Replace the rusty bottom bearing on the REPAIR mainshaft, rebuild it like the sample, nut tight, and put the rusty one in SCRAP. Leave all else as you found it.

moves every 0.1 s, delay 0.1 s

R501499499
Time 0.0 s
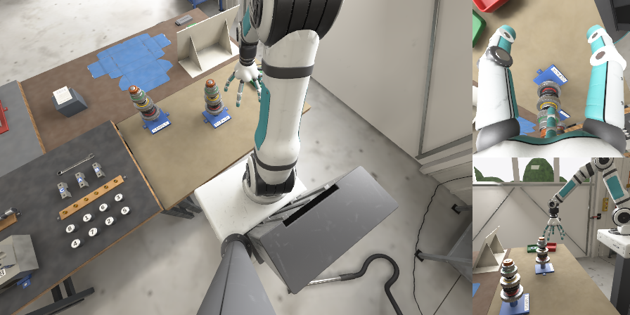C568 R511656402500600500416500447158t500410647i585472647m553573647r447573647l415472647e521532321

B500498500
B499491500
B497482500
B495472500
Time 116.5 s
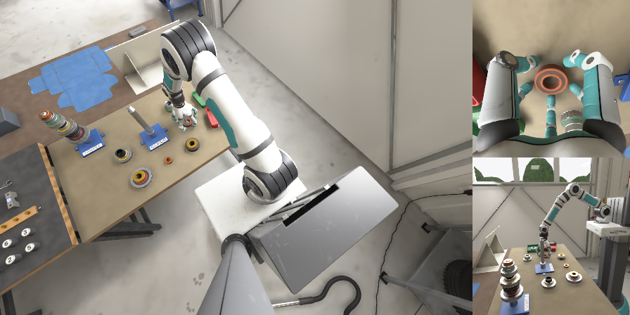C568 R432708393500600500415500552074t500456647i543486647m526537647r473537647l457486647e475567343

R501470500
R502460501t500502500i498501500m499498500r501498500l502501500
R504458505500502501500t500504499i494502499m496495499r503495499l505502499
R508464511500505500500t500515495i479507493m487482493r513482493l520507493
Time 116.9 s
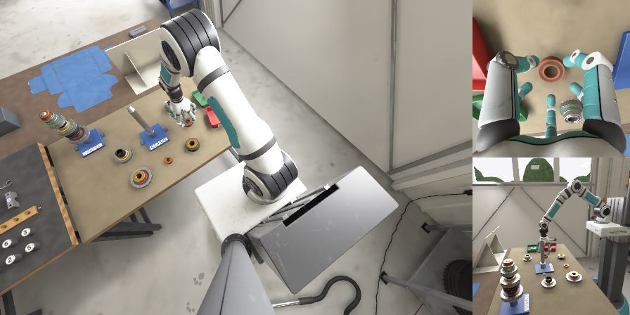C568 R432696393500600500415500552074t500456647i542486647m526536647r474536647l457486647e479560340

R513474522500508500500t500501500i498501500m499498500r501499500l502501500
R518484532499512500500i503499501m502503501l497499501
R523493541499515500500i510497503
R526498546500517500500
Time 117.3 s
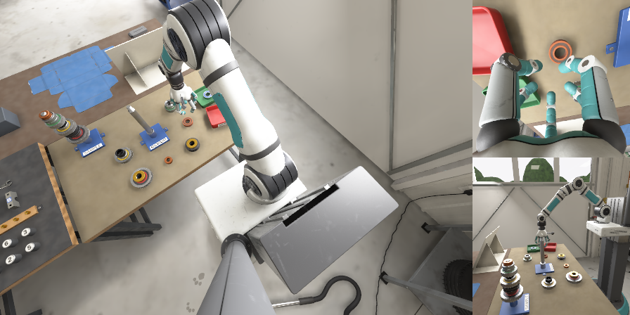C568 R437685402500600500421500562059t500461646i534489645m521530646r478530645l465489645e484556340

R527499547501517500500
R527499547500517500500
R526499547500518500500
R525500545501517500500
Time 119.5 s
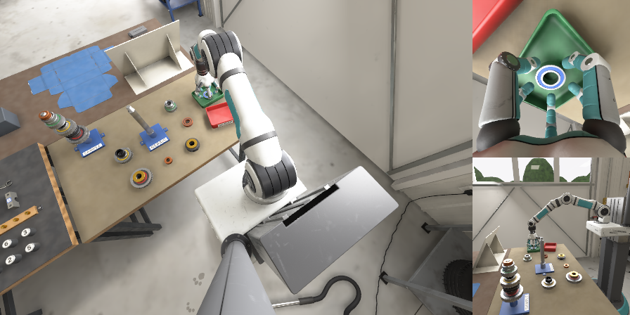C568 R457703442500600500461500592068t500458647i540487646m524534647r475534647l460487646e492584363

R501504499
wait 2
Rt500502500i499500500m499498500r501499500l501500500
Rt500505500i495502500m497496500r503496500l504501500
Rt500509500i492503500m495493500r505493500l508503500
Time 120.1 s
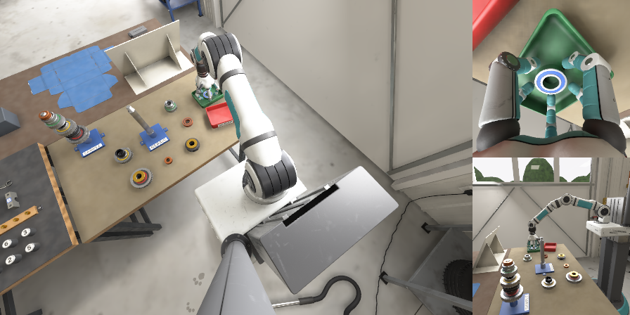C568 R457706441500600500461500592067t500459647i540487646m524534647r475534647l460487646e491586364

Rt500505500i491503500m497496500r503496500l509503500
Rt500505500i495501500m497496500r503496500l504501500
Rt500501500i499500500m499499500r501499500l501500500
Rt500516493i479507490m487481490r513481490l521507490
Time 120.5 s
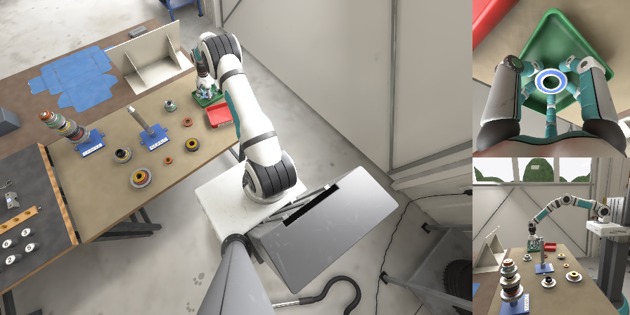C568 R457706441500600500461500592055t500466647i533489647m521529647r479529647l466489647e491586364

Rt500530483i461513474m476466474r525466474l540513474
Rt500539474i452516459m470458459r530458459l549517460
Ri453516461m471459461r529458461
Rt500536476l547516462
Ri454516462
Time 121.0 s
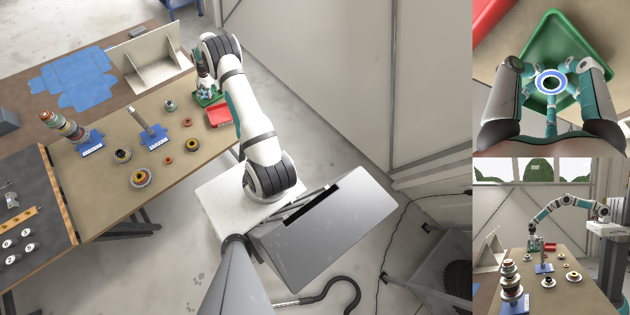C568 R457706441500600500461500592050t500469645i530490645m519527645r481528645l469490645e491586364

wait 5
R500497500
hold
R501498499
hold
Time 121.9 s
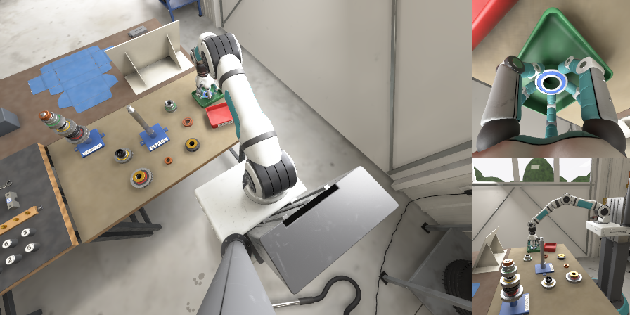C568 R457706441500600500461500592050t500469645i530490645m519527645r481528645l469489645e491586364

R501496499
R501490499
R501480499
R501468500i454516463l546517463
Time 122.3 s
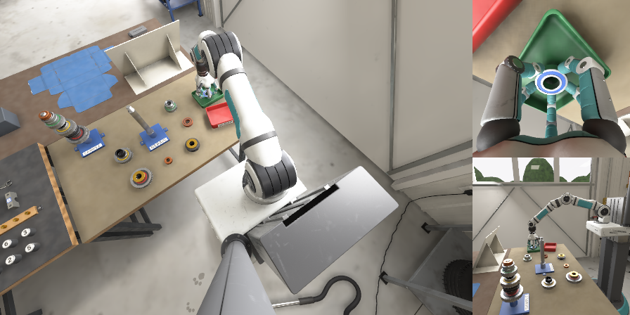C568 R457703441500600500461500592050t500469645i530490645m519527645r481528645l469489645e492585363

R500457500
R500449499
R501446499
R500445499
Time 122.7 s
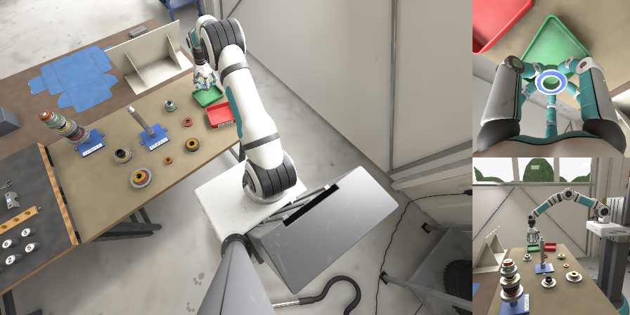C568 R457685441499600500461499592050t500469645i530490645m519527645r481528645l469490645e493575359

R498445497
R495445494499499499500
R491447490499498499500
R487450485500496500500i455517463m471458461r528457461
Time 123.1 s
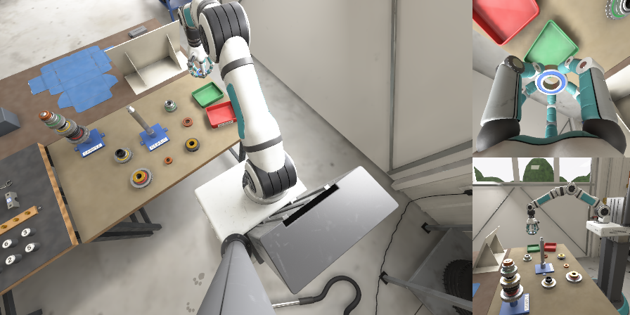C568 R455661440500600500460500592050t500469645i530490645m519527645r481528645l469490645e495564353

R481454479500495500500
R476459474500494500500
R471467470500492500500
R468474467500491500500
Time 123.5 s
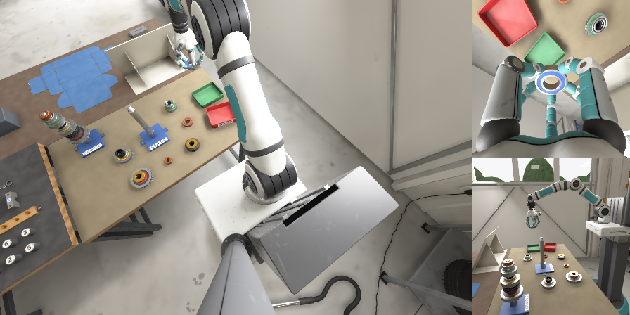C568 R446643430500600500453500588050t500469645i530491645m519527645r481528645l469490645e494555345

R466481464499491500500
R464488463499491500500
R463492462500491501500
R464496462500490501500
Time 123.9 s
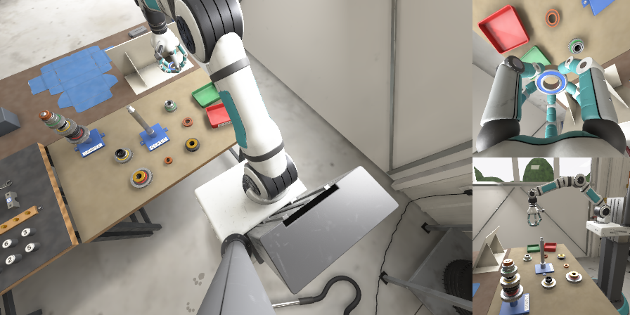C568 R430636415501600500441500581050t500469645i530491645m519528645r481528645l469490645e490549336

R464497462500490500500
R464499462499490500500
R463499461499490501500
R464499462500491501500
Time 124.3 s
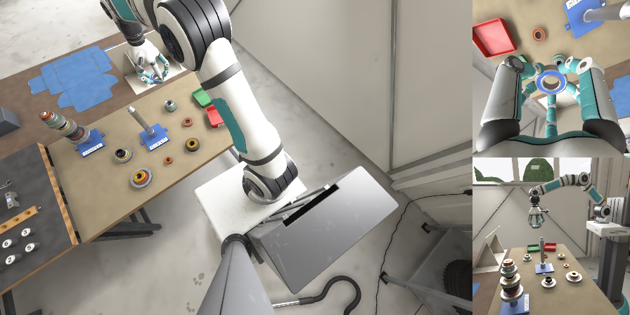C568 R414636399500600500430500571050t500469645i530491645m519527645r481528645l469490645e485547329

R464498462500491500500
R464498462500490500500
R465498463500490501500t500535477m472458460r527457460l546518462
R468498466500492501500
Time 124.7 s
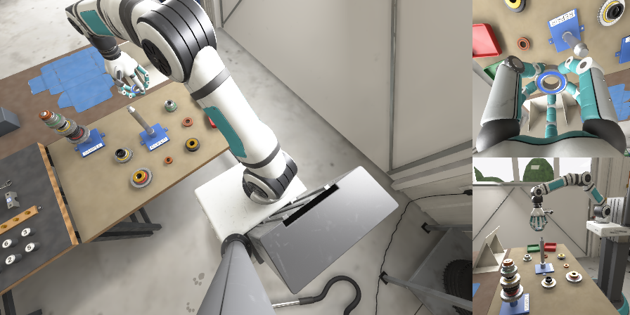C568 R400636384501600500421500562050t500469645i530491645m519528645r481528645l469490645e478548323

R474500473500493500500
R482504481499495500500
R491507489499497501500
R498509495
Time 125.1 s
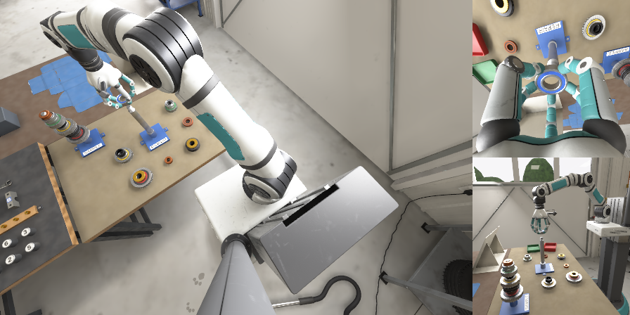C568 R387637372500600500415500553050t500469645i530491645m519527645r481528645l469490645e472551320

R501507498
R501503499
hold
hold
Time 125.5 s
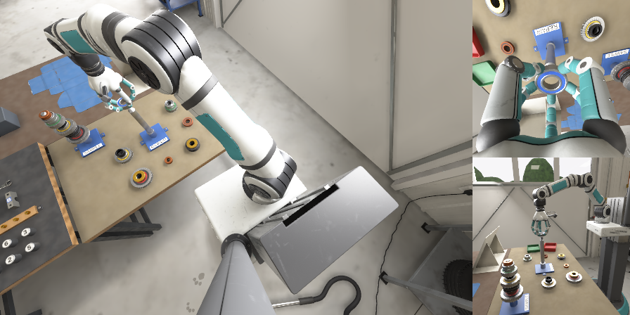C568 R386641371500600500415500552050t500469645i530491645m519527645r481528645l469490645e471552320

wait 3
R502498500
hold
hold
R502498500
hold
R502499500
R503502499
R504506499501500500500i455517464m473457460l546519463
R503510499
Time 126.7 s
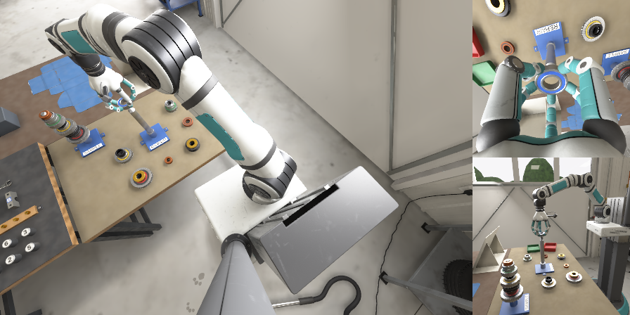C568 R387641371500600500415500552050t500469645i530491645m519527645r481528645l469490645e471552320

R502513499
R502514499
R501513500500500500500
R501513500
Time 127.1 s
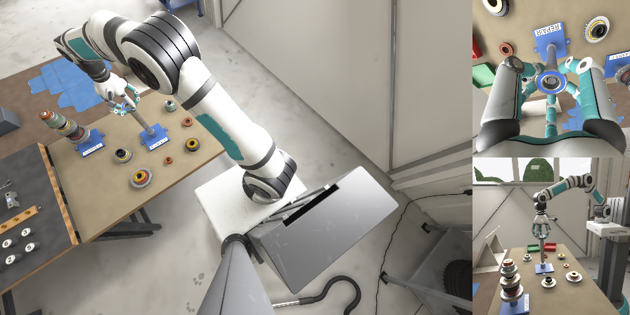C568 R387647371500600500415500552050t500469645i530490645m519527645r481528645l469490645e471552320

R502514500
R502512500
R502515500
R502513500
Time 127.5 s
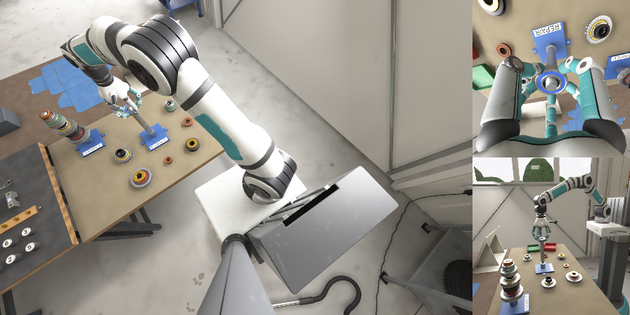C568 R387651371500600501415499552050t500469645i530490645m519527645r481528645l469490645e469554321

hold
hold
hold
R502510500
R502516500
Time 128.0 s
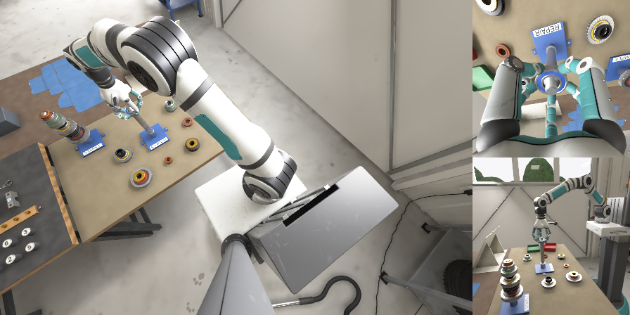C568 R387653371500600500415500552050t500469645i530490645m519527645r481528645l469490645e469555322

R502525500
R502531500
R502532500t500535478i455518464m472458460r526456460l545519463
R502528500
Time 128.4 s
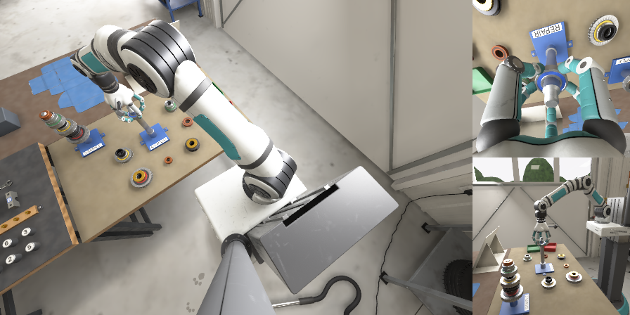C568 R386660371500600501415500552049t500469645i530490645m519527645r481528645l469490645e467557323

R502523500
R502518500t500528485i463514476m477465473r523464473l538515475
R502512500t500510496i486506494m491486494r509486494l515506494
Rt500499500i500500501m500500501r500500501l500500501
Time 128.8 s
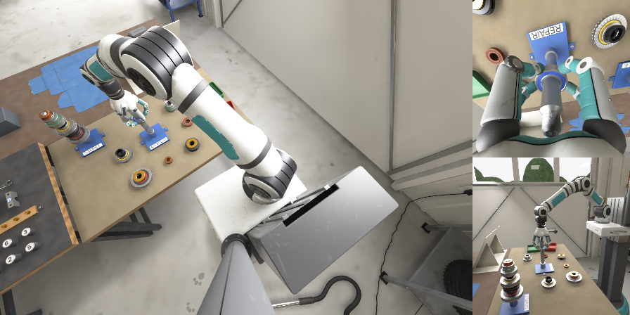C568 R387668371500600500415500552050t500469645i530490645m519527645r481528645l469490645e465560324

R503506500
Ri500501500m500501500r499500500l500501500
Rt500500499i500501499r500500499l500501499
Rt500498500i501500499m501501499r499501499l498500499
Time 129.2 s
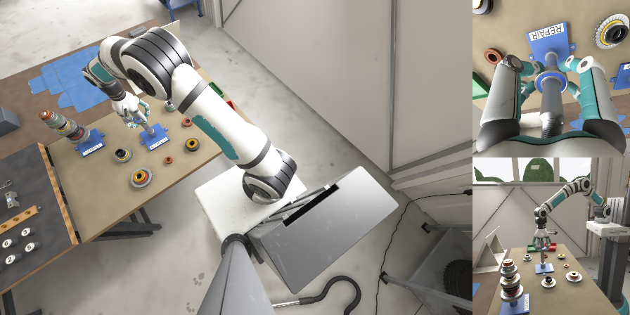C568 R387670371500600500415500552054t500467645i533489646m521529647r480530647l467489646e465560324

Rt500492500i507498499m504504499r496505499l493498499
Rt500488501i511497500m506507500r493508500l490497500
Rt500491501m506507500r494506500l492497501
Ri505498501m503504501r497503501
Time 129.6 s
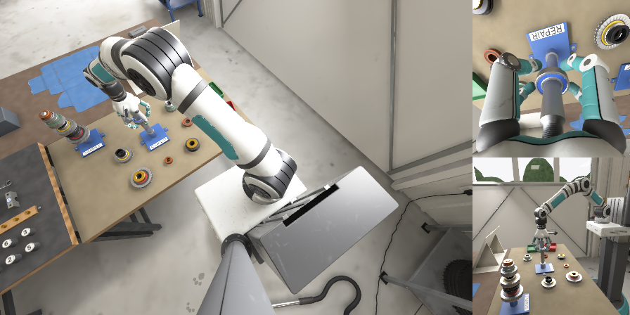C568 R387670371500600500415500552065t500460645i538488645m524533646r477534646l462488645e465560324

Rt500499501
hold
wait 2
R501492500
R501483500
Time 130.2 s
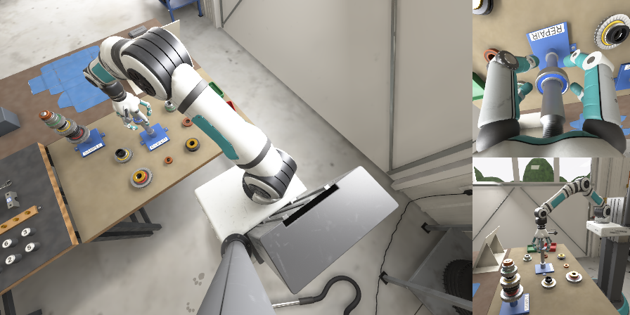C568 R387670371500600500415500552074t500455647i543486646m527537647r473537647l457486646e465560324

R501469499
R501458499
R502450500
R502450499t500498500i501500500m501501500r499501500l498500500
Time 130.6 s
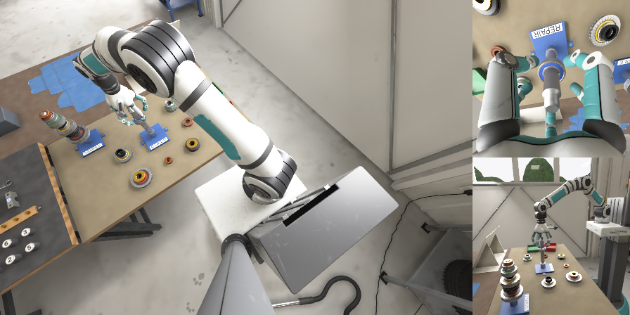C568 R387658371500600500415500552074t500455647i543486646m527537647r473537647l457486646e468556322

R501459496t500494500i505499500m503504500r497504500l495498500
R501472491t500491500i508497500m505506500r495507500l492497500
R500485480t500489500i510496500m506508500r494509500l490497500
R499493468t500489500i511496500m507509500r493510500l489496500
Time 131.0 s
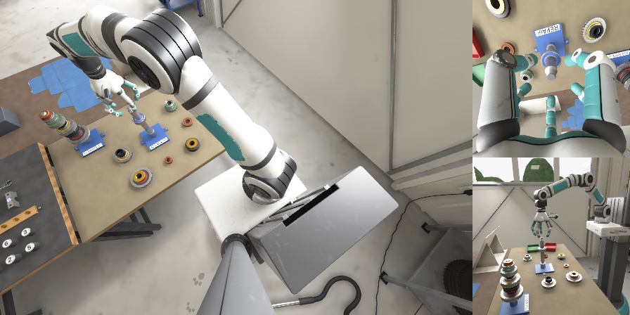C568 R387641369500600500415500552082t500451647i546485646m529540647r471539647l454485646e472550319

R498497456t500489500i512496500m507510500r493510500l488496500
R498499448t500490500i510497500m506509500r494508500l490497500
R498502445i507498500l493498500
R497505445
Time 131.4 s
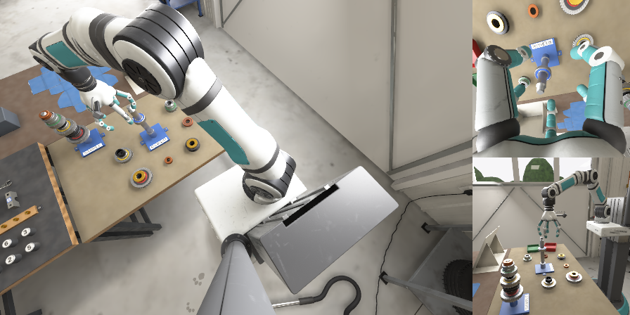C568 R386639352500600501415500552109t500437647i559481647m536550647r464550647l441481647e474545311

R497511447
R498517449r499501500
R498525454
R498533459
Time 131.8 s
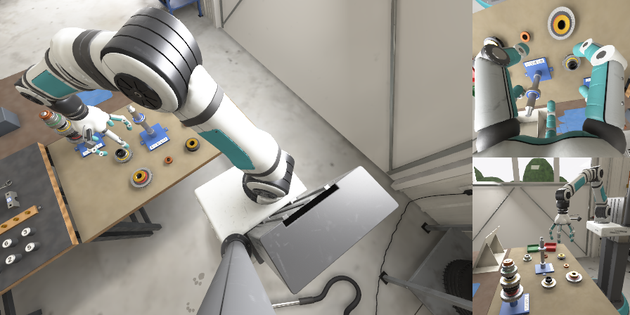C568 R384644329500600501415500552115t500434647i562480647m538553647r462553647l438480647e475542302

R499541466
R500546474
R501550482
R501552489
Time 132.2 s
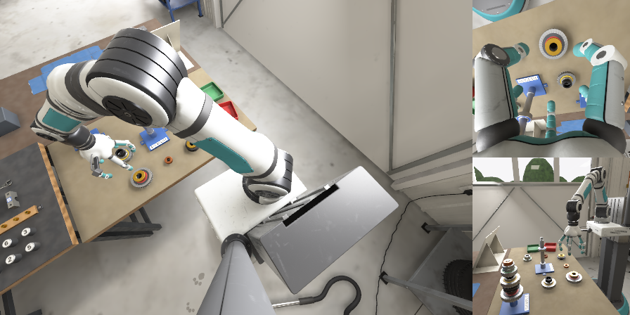C568 R383662314500600501415500552116t500434647i562480647m538553647r461553647l438480647e469546298

R501552494
R501550497
R502540499
R502529500
